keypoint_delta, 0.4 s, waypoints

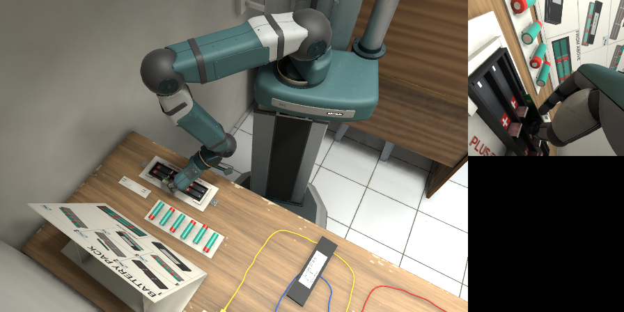R -215 1002 555, -57 78 25, -56 -15 -81, 5, tips 15 32 124, 16 62 125, 6 43 70. Base. Camera 1832, -1 83 55, 100 2 0

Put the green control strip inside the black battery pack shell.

R500477500503501503498500495t500499500i500501500m500500504 B500500500
